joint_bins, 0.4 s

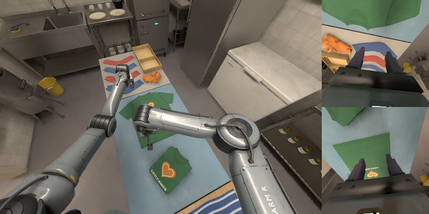R joints 86 -11 -104 84 -74 -8 146, 379 145 229, 8 7 -99, -63 78 0, 60. L joints 49 13 2 46 11 -81 20, 706 443 219, 22 19 -96, -65 76 0, 60. Torso joints 587. Base. Head 17 60. Camera 224 20 883, 48 15 -87, 30 -95 0

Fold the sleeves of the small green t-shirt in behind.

126 128 126 127 130 127 127 163 128 128 128 125 126 131 130 163 99 128 128 128 128 128
